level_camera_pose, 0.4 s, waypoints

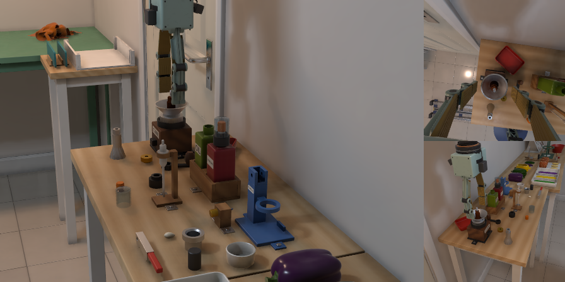R -97 466 1609, 0 100 -1, 35 -1 -94, 103. Camera 629, 0 35 94, 100 -1 0
R476617652500600499535499406103

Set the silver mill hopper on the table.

R476623652500600500535500406103
